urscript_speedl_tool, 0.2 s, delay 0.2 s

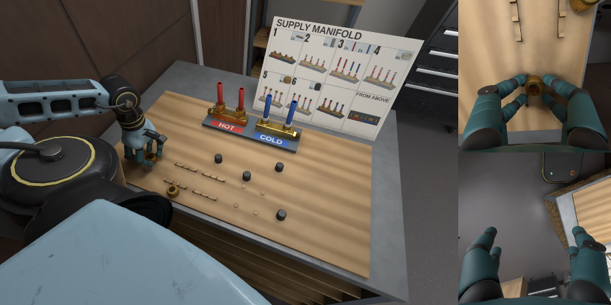R 505 204 -10, 0 100 0, -72 0 69, 112, tips 19 -66 131, 19 66 131, -19 66 131, -19 -66 131. L -234 523 385, 0 100 0, -46 0 -89, 23, tips 19 20 131, 19 -20 131, -19 -20 131, -19 20 131. Base. Head 44 53. Camera 564, 0 80 60, 100 0 0

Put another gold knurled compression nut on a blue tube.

speedl(in_tool([0.000, 0.000, 0.000, 0.00, 0.00, 0.00]), a=5) # right
rq_move(0) # right
set_thumb([0.000, 0.000, 0.000]) # right
set_index([0.000, 0.000, 0.000]) # right
set_middle([0.000, 0.000, 0.000]) # right
set_ring([0.000, 0.000, 0.000]) # right
speedl(in_tool([0.000, 0.000, 0.000, 0.00, 0.00, 0.00]), a=5) # left
rq_move(207) # left
set_thumb([-0.001, -0.016, 0.001]) # left
set_index([0.000, 0.013, 0.000]) # left
set_middle([0.000, 0.014, 0.001]) # left
set_ring([0.000, -0.015, 0.000]) # left
set_base([0.000, 0.000, 0.00])
set_head([0.00, 0.00])
